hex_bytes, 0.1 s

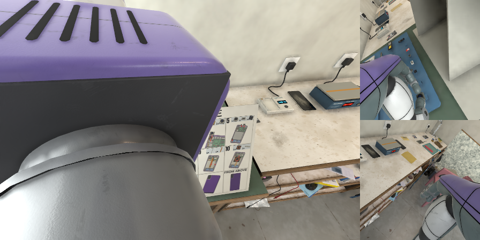R 300 132 19, 0 100 0, 94 0 34, 96, tips 15 -12 123, 21 106 124, 4 106 125, -13 107 122. L -161 489 332, -2 100 -5, -99 -3 -14, 2, tips 17 -33 106, 18 -58 108, 6 -43 71, -10 -40 63. Base. Head 70 50. Camera 1397, 0 76 65, 100 0 0

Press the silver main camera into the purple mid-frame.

80080080080080080000080080080080080080080080080080080080084E9188007CC8047FDFFA800800800800800800800800800800800800800800800800800
